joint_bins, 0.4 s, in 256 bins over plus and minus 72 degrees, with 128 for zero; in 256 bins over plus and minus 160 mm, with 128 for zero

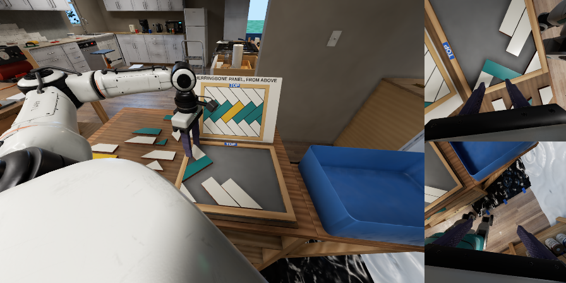R joints -7 138 40 121 -36 85 -131, 300 -223 308, 0 0 -100, 0 -100 0, 128. L joints 114 86 -110 121 94 -93 -27, 348 393 108, 0 0 -100, -88 -47 1, 58. Torso joints 397. Base. Head 46 42. Camera 128 60 493, 52 53 -67, 72 -70 0

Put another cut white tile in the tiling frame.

128 128 128 128 128 128 128 255 129 156 119 121 114 130 111 116 129 128 128 128 128 128
